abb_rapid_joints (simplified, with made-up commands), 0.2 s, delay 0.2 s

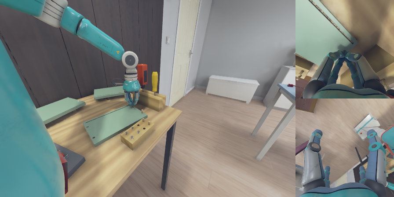R joints 9 147 4 84 -34 104 92, 304 -459 529, 0 0 -100, 0 100 0, 126, tips 0 -73 123, 72 0 123, 0 72 123, -72 0 123. L joints 70 82 -97 101 -89 56 121, 408 453 43, 0 1 -100, 2 100 1, 0, tips 0 5 124, 6 0 123, 0 -6 123, -6 0 123. Torso joints 447. Base. Head 46 26. Camera 139 65 292, 63 65 -43, 72 -70 0
T_ROB_R: MoveAbsJ [9.1,146.6,3.6,83.9,-33.5,104.4,92.3], v10, fine, tool0;
T_ROB_R: g_MoveTo 126.1;
T_ROB_R: Set_thumb [0.0,-72.6,123.2];
T_ROB_R: Set_index [72.4,0.0,123.3];
T_ROB_R: Set_middle [0.0,72.4,123.3];
T_ROB_R: Set_ring [-72.4,0.0,123.3];
T_ROB_L: MoveAbsJ [69.7,82.3,-97.2,100.8,-89.4,55.7,121.3], v10, fine, tool0;
T_ROB_L: g_MoveTo 0.0;
T_ROB_L: Set_thumb [0.0,5.4,123.7];
T_ROB_L: Set_index [6.0,0.0,123.0];
T_ROB_L: Set_middle [0.0,-5.7,122.9];
T_ROB_L: Set_ring [-5.7,0.0,122.8];
Set_torso [446.7];
Set_base [0.0,0.0,0.0];
Set_head [45.8,25.7];

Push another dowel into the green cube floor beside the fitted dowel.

T_ROB_R: MoveAbsJ [8.5,147.0,4.0,83.5,-33.3,104.4,92.2], v20, fine, tool0;
T_ROB_R: Set_index [72.3,0.0,123.3];
T_ROB_R: Set_ring [-72.3,0.0,123.3];
T_ROB_L: MoveAbsJ [68.4,80.9,-97.6,99.4,-89.7,54.6,121.1], v40, fine, tool0;
T_ROB_L: Set_thumb [0.0,-1.8,120.0];
T_ROB_L: Set_index [-3.3,0.0,118.0];
T_ROB_L: Set_middle [0.0,3.6,118.3];
T_ROB_L: Set_ring [3.3,0.0,118.0];
Set_head [45.7,25.7];
